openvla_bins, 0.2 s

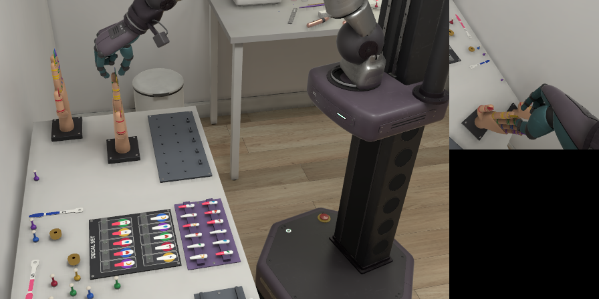R -265 -185 1290, -14 57 81, -93 20 -30, 10, tips 15 29 124, 16 65 126, 6 43 74, -10 40 66, -22 39 59. Base. Camera 1629, 1 -81 -58

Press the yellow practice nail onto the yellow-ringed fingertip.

128 131 130 128 130 129 27 128 128 128 128 128 128 128 128 128 128 128 128 128 128 128 128 128 128
